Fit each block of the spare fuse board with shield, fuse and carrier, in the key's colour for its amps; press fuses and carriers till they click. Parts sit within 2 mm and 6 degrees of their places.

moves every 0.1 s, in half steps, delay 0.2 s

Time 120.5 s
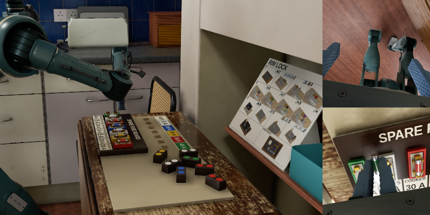C517 R456626660500600500524500403011e462585586 L358564668500600500581500441110e290523695

R474508517
R491504507
R498502502
hold
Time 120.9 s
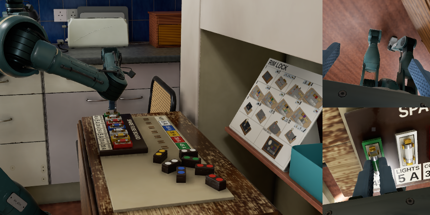C517 R449628665500600500523500403011e459586591 L358564668500600500581500441110e290523695

hold
R500506500
R500510500
R500514500e502500496
R500514500
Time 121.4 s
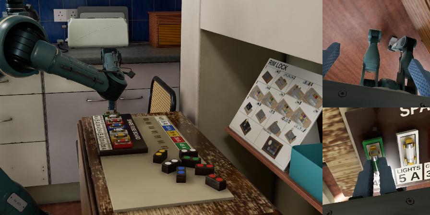C517 R449629665500600501523501403011e459587591 L358564668500600500581500441110e290523695

R500510500
hold
hold
R500504498500500502507
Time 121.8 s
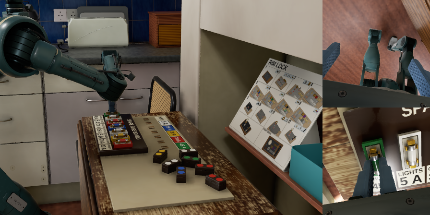C517 R449630665500600501523501403011e459587591 L358564667500600500581500441110e290523695

hold
hold
hold
R500498500
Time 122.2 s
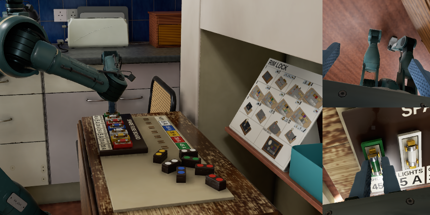C517 R449631665499600501523501403018e459587590 L358564668500600500581500441110e290523695

R502488502
R502478502500500500483
R500484502
R498494500
hold
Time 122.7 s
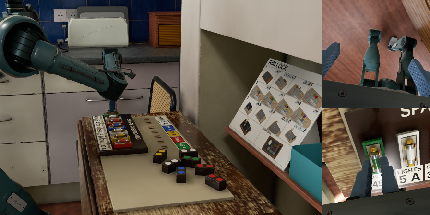C517 R449628665499600501523501403006e459586591 L358564668500600500581500441110e290523695

R500500500
R500506500
R500510500
R500514500
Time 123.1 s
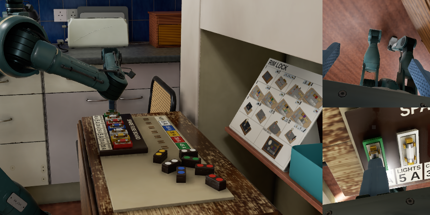C517 R449628665499600501523501403000e459586591 L358564668500600500581500441110e290523695

R500520500
R500526500
R500532500
hold
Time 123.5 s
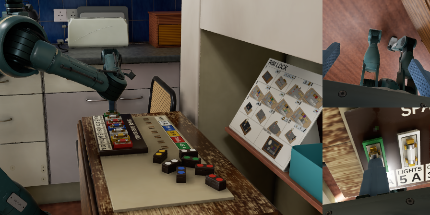C517 R449629665500600501523501403000e459586591 L358564667500600500581500441110e290523695

R500530498
hold
hold
hold
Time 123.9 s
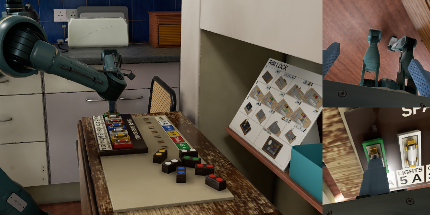C517 R449630665500600501523501403000e459587591 L358564667500600500581500441110e290523695

hold
hold
R500512500
R502500496500502500539
R508488487500504500500
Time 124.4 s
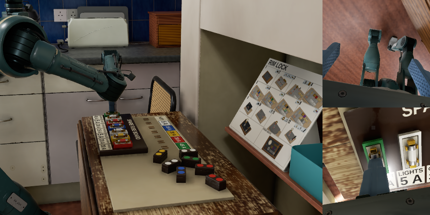C517 R449630665500600501523501403000e459587591 L358564667500600500581500441110e290523695

R518480470500506500500
R533482445500512500500
R547494421500518500500
R557500408500520500500e535496407
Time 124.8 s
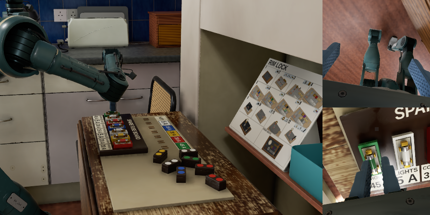C517 R452627661500600501519501402027e462587585 L358564668500600500581500441110e290523695

R557500406500522500500e531490403
R557500404500522500500
R557500404498522502500
R559500404498522502500
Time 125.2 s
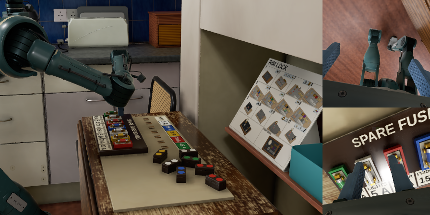C517 R463627641500600501504501400039e468585564 L358564668500600499581500441110e290523695

R559500404500522500500
R557500404500522500500
R557500404498522500500
R557500406498520500500
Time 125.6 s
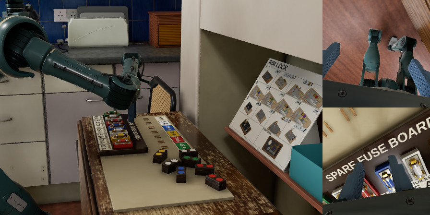C517 R476627620500600501487501401039e470580543 L358564668500600499581500441110e290523695

R557500406500520500500
R559500404500522500500
R559500404500522500500
R559500404500522500500
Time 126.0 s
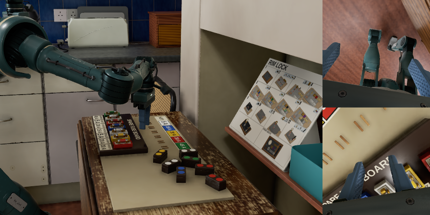C517 R488627600500600501472501404039e468568525 L358564668500600500581500441110e290523695

R557500404500522500500
R557498404500522500500
R559498404498522500500
R559500404498522500500
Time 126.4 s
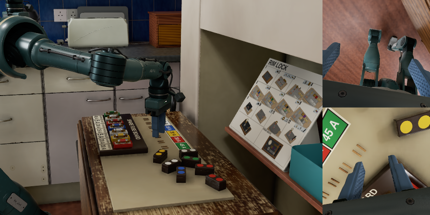C517 R501627579500600501457501410039e464552514 L358564668500600500581500441110e290523695

R557500406500522500500
R557500404500522500500
R559500404500522500500
R559500404500522500500
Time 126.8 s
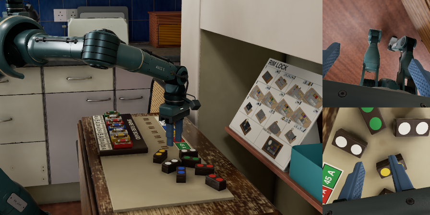C517 R513627559500600501442500418039e462543511 L358564668500600500581500441110e290523695

R557500404500522500500
R557504406498520500500
R557510406498520500500
R554520414500520498500
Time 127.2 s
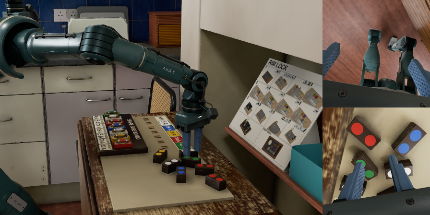C517 R526627538499600501430500429039e462544511 L358564668500600500581500441110e290523695

R549526423500518498500
R532524447498512500500
R517518472498506500500
R507508491
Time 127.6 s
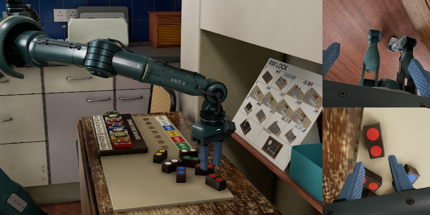C517 R537631520500600501421500439039e465556516 L358564668500600500581500441110e290523695

R502502498
hold
hold
R500512500500502500500
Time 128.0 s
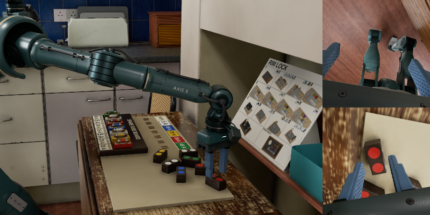C517 R538633518500600500420500440039e465558517 L358564668500600500581500441110e290523695

R500524500
R500528500
R500524500
R500518500
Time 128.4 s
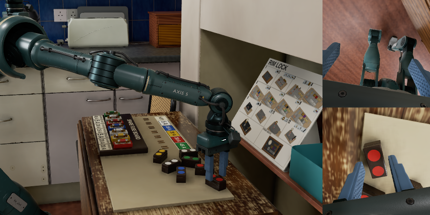C517 R538637518500600500419500441039e466561518 L358564668500600500581500441110e290523695

R500512500
R500506500
hold
R500500500
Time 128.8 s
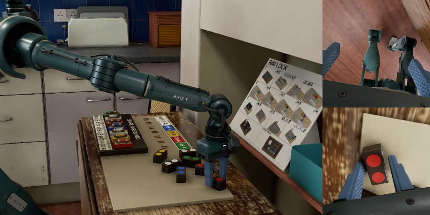C517 R538639518500600500419500441039e466563519 L358564668500600500581500441110e290523695

R500498500500500500461
hold
R500500500
hold
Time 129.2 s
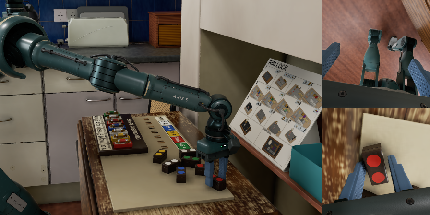C517 R538639518500600500419500441029e466562519 L358564668500600500581500441110e290523695

hold
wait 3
R500488500
R500472502500498500500
R491448509500494500500
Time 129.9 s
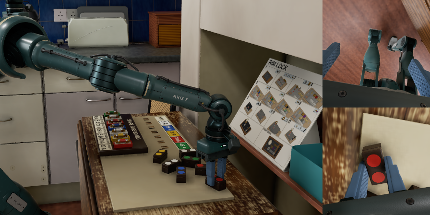C517 R538639518500600500420500441026e466562518 L358564668500600500581500441110e290523695

R477434522500488500500
R455432539500480500500
R435444557500470502500e469396468
R422468567502466502500
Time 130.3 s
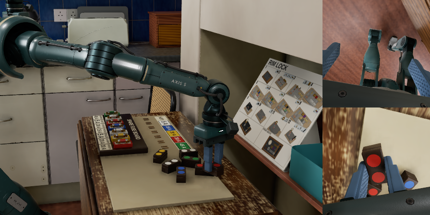C517 R533626523501600500425500434026e463546512 L358564667500600500581500441110e290523695

R419488571502464502500
R417498573502462502500
R419500575502460500500
R419500575500460500500
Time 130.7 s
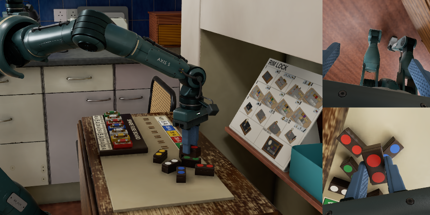C517 R516622537500600500445500416026e457531508 L358564668500600500581500441110e290523695

R419500573500462500500
R419500573502462500500
R419500573502462502500
R421502573500462502500
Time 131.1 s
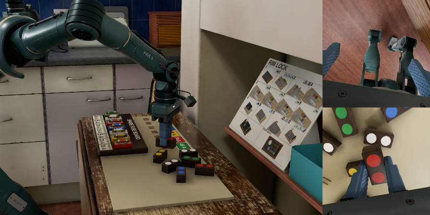C517 R499622553500600500471500404026e454526508 L358564668500600500581500441110e290523695

R421502573500462500500
R419502573500462500500
R419500571500462500500
R426502566500466502500
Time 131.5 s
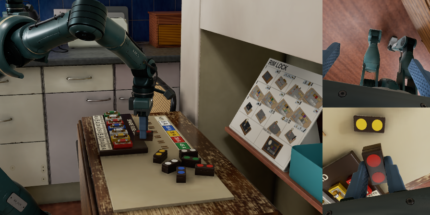C517 R482622569500600500499500400026e456528509 L358564668500600500581500441110e290523695

R437506557502470502500
R457514537502480500500
R477520522500490500500
R491518509500496500500
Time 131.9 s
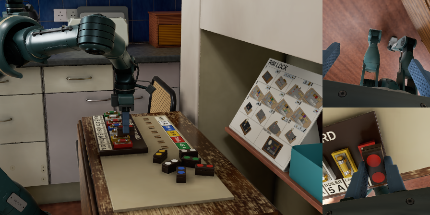C517 R469623581500600501520501402026e461538511 L358564668500600500581500441110e290523695

R498512502
R500506500
hold
hold
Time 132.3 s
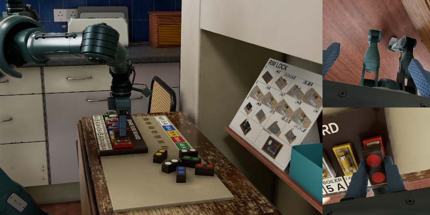C517 R467626582500600501522501402026e462542512 L358564668500600500581500441110e290523695

hold
R500506500
R500510500
R500512500
R500510500
